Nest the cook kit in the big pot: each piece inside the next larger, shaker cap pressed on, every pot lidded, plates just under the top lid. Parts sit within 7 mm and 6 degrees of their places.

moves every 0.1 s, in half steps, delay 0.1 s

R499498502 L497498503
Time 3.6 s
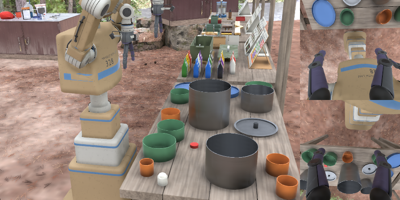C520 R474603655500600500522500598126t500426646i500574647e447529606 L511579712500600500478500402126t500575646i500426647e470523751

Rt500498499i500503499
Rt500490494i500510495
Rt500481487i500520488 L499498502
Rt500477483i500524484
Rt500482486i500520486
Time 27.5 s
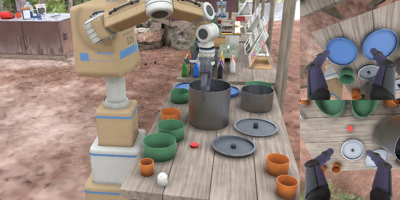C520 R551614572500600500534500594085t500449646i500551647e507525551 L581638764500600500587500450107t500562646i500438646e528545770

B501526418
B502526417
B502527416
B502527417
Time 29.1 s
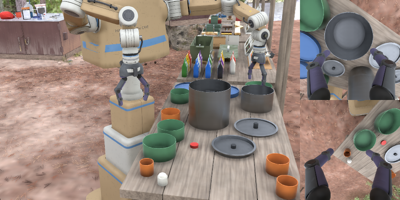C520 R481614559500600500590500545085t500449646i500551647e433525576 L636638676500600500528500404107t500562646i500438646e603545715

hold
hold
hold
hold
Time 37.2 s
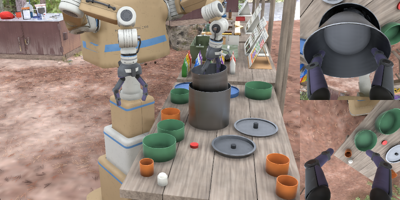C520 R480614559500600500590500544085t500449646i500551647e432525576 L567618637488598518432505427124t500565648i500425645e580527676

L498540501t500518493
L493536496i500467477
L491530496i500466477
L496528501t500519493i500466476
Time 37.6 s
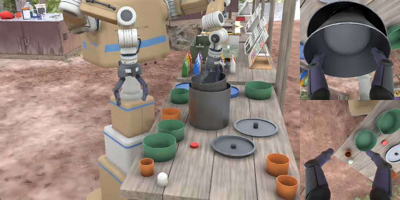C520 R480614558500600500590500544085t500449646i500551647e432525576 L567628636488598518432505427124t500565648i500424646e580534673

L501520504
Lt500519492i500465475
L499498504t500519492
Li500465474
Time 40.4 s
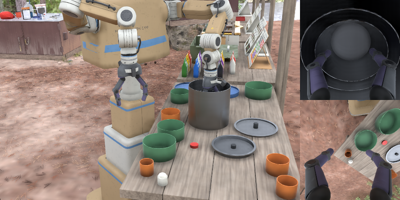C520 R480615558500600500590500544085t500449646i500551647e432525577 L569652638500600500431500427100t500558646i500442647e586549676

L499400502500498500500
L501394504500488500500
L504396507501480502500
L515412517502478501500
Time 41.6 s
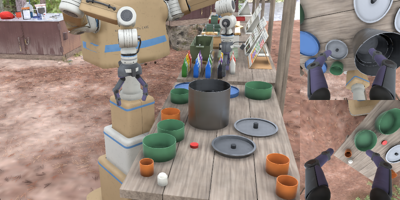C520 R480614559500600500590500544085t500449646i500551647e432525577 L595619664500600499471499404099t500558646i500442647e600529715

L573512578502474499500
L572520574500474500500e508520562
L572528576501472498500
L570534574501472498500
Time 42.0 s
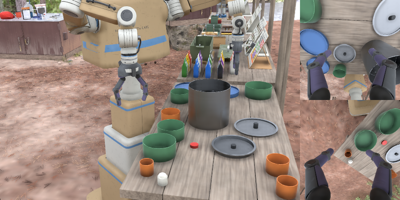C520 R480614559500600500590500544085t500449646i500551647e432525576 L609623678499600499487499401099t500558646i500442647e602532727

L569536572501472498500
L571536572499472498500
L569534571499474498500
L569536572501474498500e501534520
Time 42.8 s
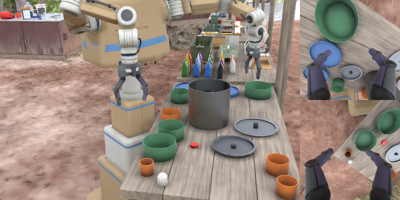C520 R480614559500600500590500544085t500449646i500551647e432525576 L642641711499600500530500405099t500558646i500442647e603548742

L560530562501476498500e508534467
L546524548501482498500e506532461
L532516533499486498500e505530464
L515506517
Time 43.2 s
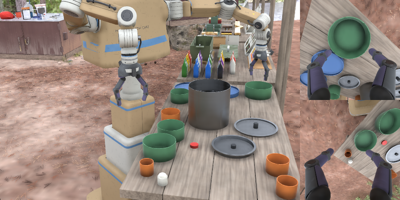C520 R481614559500600500590500544085t500449646i500551647e432525576 L653647723499600500544500410099t500558646i500442647e604554735

hold
L496496501
hold
L496500501
L496520499
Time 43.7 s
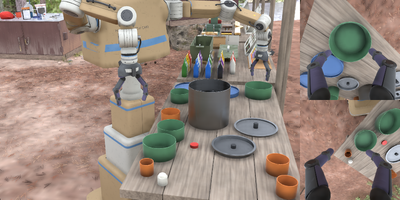C520 R480614559500600500590500544085t500449646i500551647e432525576 L654647723500600500545500411099t500558646i500442647e604555735

L496538499
L496546499
L496546501
L496538501
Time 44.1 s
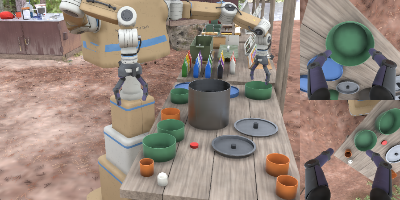C520 R480614559500600500590500544085t500449646i500551647e432525576 L654654723500600500545500411099t500558646i500442647e604560732

L494528502t500507500i500494500
L496512501t500510501i500487500
L496502501
Lt500506500i500491499
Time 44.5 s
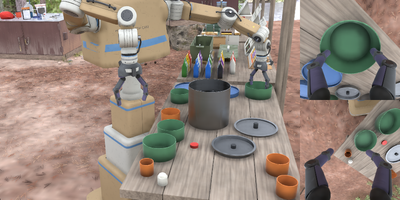C520 R480614559500600500590500544085t500449646i500551647e432525576 L654661723500600500545500411109t500563647i500437648e604565729

Lt500509498i500491498
L496492501t500513497i500490497
L496484499i500488497
L496464499t500514496i500486496
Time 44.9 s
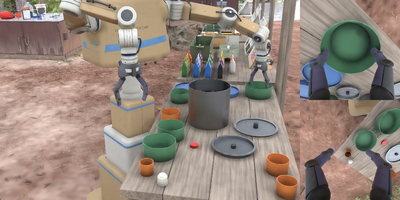C520 R481614559500600500590500544085t500449646i500551647e432525576 L654661723500600500545500411110t500564648i500438649e604565729

L494440500t500514495i500483494
L486418493500508500500i500481493
L475404484500518500500t500514494i500479492
L456412466500524500500t500514494i500477491
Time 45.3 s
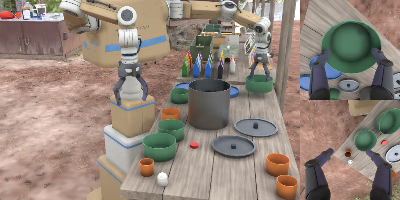C520 R480614559500600500590500544085t500449646i500551647e432525576 L653648722500600500541500409110t500566648i500439650e604557735

L439424450501526502500t500515494i500476490
L430436440501528502500i500474489
L427444435501528502500i500473488
L424446433501528502500i500472487e499474496
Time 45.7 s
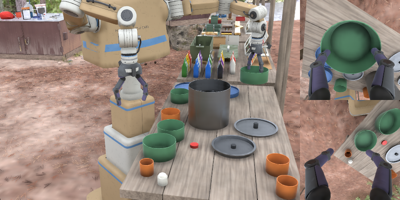C520 R480614559500600500590500544085t500449646i500551647e432525576 L641633711501600500522500403110t500565647i500438649e602548744

L425448435501528502500i500470486e501466487
L423448436501528502500i500469486e501460475
L422448434501528502500i500468485e503460464
L425448435501526502500i500467484e502460460
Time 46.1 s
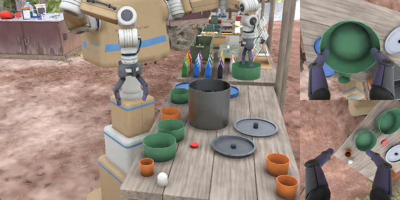C520 R480614559500600500590500544085t500449646i500551647e432525576 L624621695501600500499500400110t500563648i500436648e602540742

L425448435499526502500i500467484e498450453
L422448432499528504500i500466483e493440444
L422450434501528504500i500466483e489438437
L419458431501528502500t500520493i500465482e488448431
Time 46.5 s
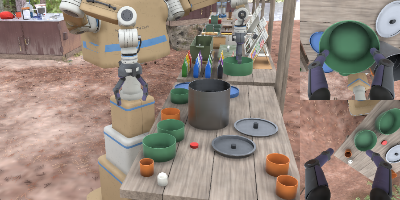C520 R480614559500600500590500544085t500449646i500551647e432525577 L608611681501600500479500402110t500561648i500435648e601528732

L417470429501528502500i500464481
L416482427501528502500t500521493i500464481
L416490425499528502500i500463480
L417494429499528502500t500522492i500462479
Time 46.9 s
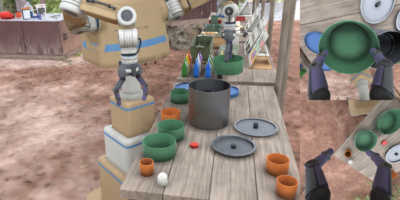C520 R480614559500600500590500544085t500449646i500551647e432525577 L594607667501600500462501408110t500561648i500434648e599523721

L425496437501524502500t500523492i500462479
L439496450501520502500
L458496466499514502500t500524491i500461478
L477496483498508501500i500461477
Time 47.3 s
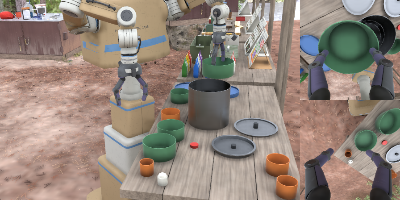C520 R480615558500600500590500544085t500449646i500551647e432525576 L579606654500600501446501416110t500560648i500433648e594520703

L493498496t500525491i500460477
hold
Lt500527490
Li500460476
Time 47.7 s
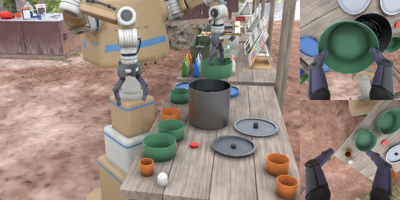C520 R480614559500600500590500544085t500449646i500551647e432525576 L578606653500600500445500417110t500559648i500433648e593520702

L492496494i500460475
L477496475502500499500t500528490i500459475e479492462
L461498455504500499500t500528489i500459474
L450504439505500497500t500529489i500458474
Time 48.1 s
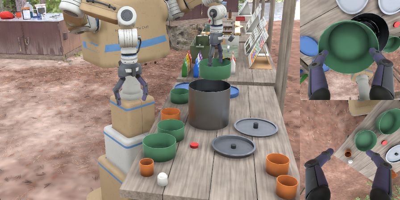C520 R480614559500600500590500544085t500449646i500551647e432525576 L575606649501600501445501417110t500560648i500433648e591519699

L451518441505500497500
L463544456505500497500t500529488i500457473
L479568477
L492584494t500530488
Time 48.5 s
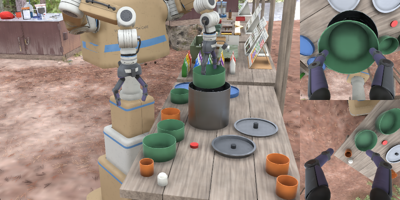C520 R480615558500600500590500544085t500449646i500551647e432525576 L566616637503600506445507417110t500560647i500433648e582524680

L499586502
L499572504t500530489
L499550502
L496540499
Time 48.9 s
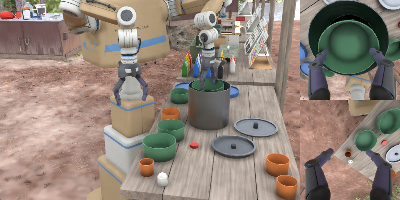C520 R480614558500600500590500544085t500449646i500551647e432525576 L566630637503600506445507417110t500560647i500434648e583533677

L495538497498500501500
L501544502493500504500
L505552509489500505500
L506558513489500505500e521538515
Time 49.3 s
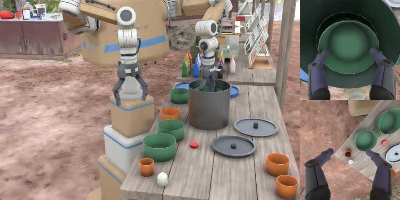C520 R480615558500600500590500544085t500449646i500551647e432525576 L566642637501600502445502416110t500560647i500434648e585542677

L505560509493500504500e512538505
L503558503497500503500
L501550502t500507497i500491494
L499538504t500496498i500504498
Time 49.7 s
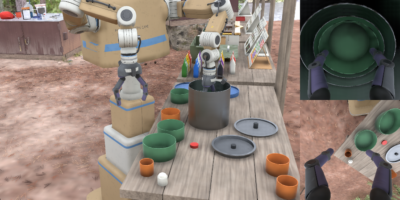C520 R480614558500600500590500544085t500449646i500551647e432524576 L567654638498600499445498416110t500560647i500434648e586548677

L500522506t500500499i500508499
Lt500499499i500505500
Lt500499500i500507500
L501498502t500498500i500506500
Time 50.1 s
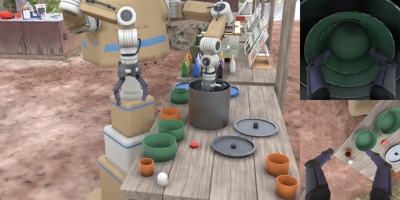C520 R480614559500600500590500544085t500449646i500551647e432524576 L567658638498600499445498416102t500559646i500440646e586553677

Lt500498500
Lt500497500
Lt500499501i500505501
Lt500490501i500519500
L499496502t500499500i500504500
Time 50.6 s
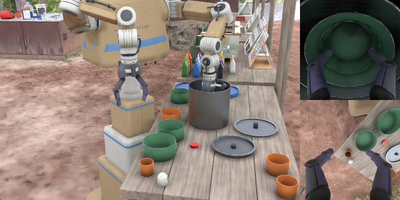C520 R480615558500600500590500544085t500449646i500551647e432524576 L567658638498600499445498416093t500556646i500446646e586553677

Li500496500
Li500490500
hold
hold
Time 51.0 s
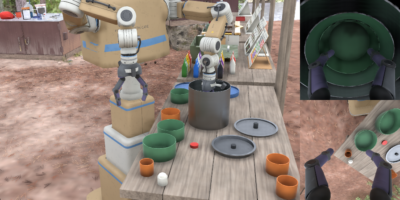C520 R480615558500600500590500544085t500449646i500551647e432524576 L567658638498600499445498416089t500554646i500449647e586553677

Lt500507500i500491500
Lt500516500i500483500
hold
hold
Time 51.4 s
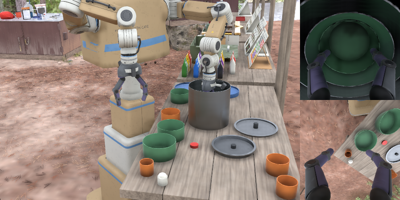C520 R480614558500600500590500544085t500449646i500551647e432524576 L567658638498600499445498416109t500563647i500438648e586553677

Li500490498
L501498502t500511497i500489497
L502498501t500512496i500487496
L504498501t500513496i500486496
L504498501t500514495i500484494
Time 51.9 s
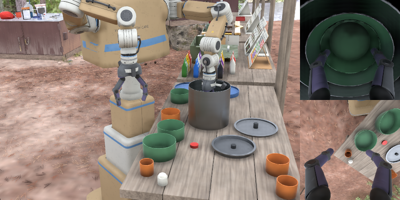C520 R480615558500600500590500544085t500449646i500551647e432524576 L567658638498600499445498416110t500564648i500438649e586552677

L504498501t500515495i500482494
L504500501i500481493
L505500503t500515495i500479492
L503498503i500477491
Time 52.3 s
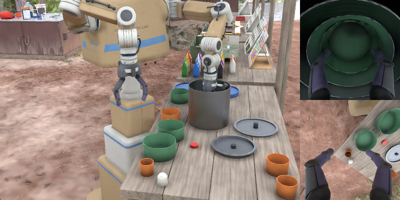C520 R480614558500600500590500544085t500449646i500551647e432524576 L568658638498600499445498416110t500565648i500438650e586552677

Lt500505498i500489495
L499498502t500491499i500501497
L497498503i500503497
Lt500492499i500507498
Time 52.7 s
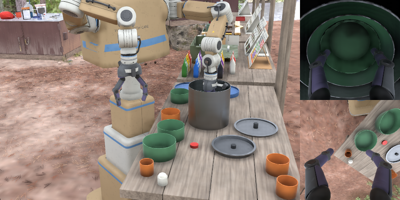C520 R480615558500600500590500544085t500449646i500551647e432525576 L568658638498600499445498416108t500563647i500438648e586552677

Lt500498500i500506501
Lt500487500i500523501
L499498502t500501500i500503500
Lt500501499
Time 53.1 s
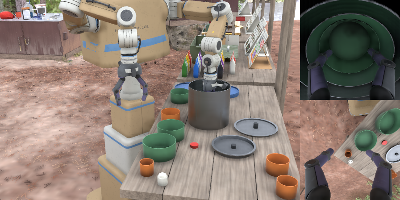C520 R480614558500600500590500544085t500449646i500551647e432524576 L568658638498600499445498416089t500553647i500447648e586552677

Lt500509499i500488499
L499492502
L499482502
L499462502
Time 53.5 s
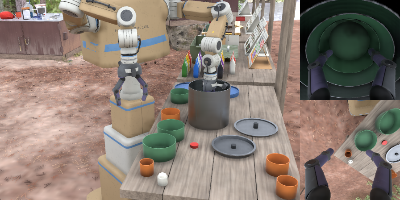C520 R480615558500600500590500544085t500449646i500551647e432524576 L568657638498600499445498416097t500557646i500444647e586551677

R501500504 L501440502
R512516507 L501414504
R527534509 L499394502
R546554510 L501386502
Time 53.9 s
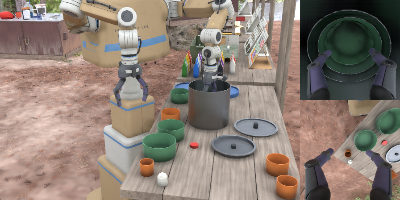C520 R481616559500600500590500544085t500449646i500551647e433526576 L568646638499600498445498416098t500558646i500443647e588544679

R557568514 L506388507502502499500
R560574515 L519404518e500436531
R562576516 L537420529502500499500
R558572515 L558444545
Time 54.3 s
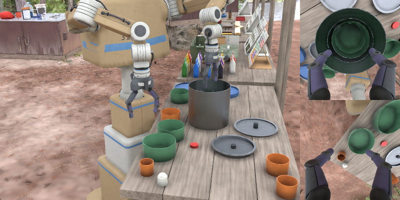C520 R494633561499600501590500544085t500449646i500551647e450539578 L571621640499600498444498417098t500558646i500443647e590526689

R554566515 L568462554504500499500
R542552511 L559478548
R529536509 L543486536
R514516505 L521490517
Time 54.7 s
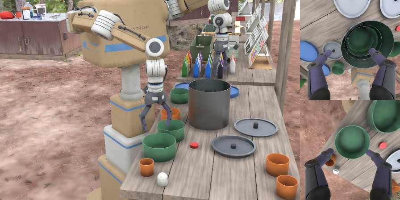C520 R505646564499600500590500544085t500449646i500551647e461550584 L584614650499600500444499417098t500558646i500443647e594524700

R501504502
L496496501
hold
hold
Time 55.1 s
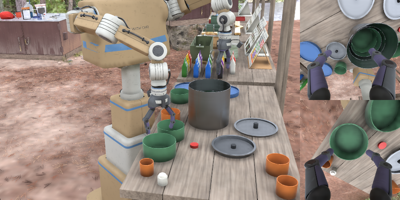C520 R507647564500600500590500544085t500449646i500551647e462551584 L586614651499600500444500417098t500558646i500443647e595523701

hold
R494518502
R492538500
R492548500e511552510
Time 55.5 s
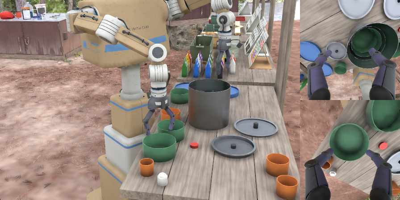C520 R506650564500600500590500544085t500449646i500551647e462552584 L586614651499600500444500417098t500558646i500443647e595523701

R496544501e512554513
R497538503
R497528503t500495500i500506500
R494514502t500488501i500515500
